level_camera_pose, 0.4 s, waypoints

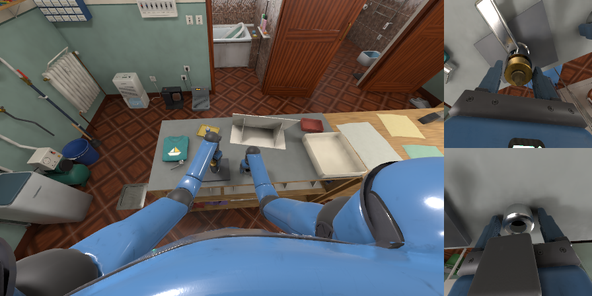R 169 908 432, 0 100 0, 99 0 16, 75. L -50 795 439, 0 100 0, 82 0 -57, 58. Base. Camera 924, 0 83 56, 100 0 0
R542727358500600500599500516075 L487699360500600500582500443058 B500500500

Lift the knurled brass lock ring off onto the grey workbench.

L487699360500600500525500403058
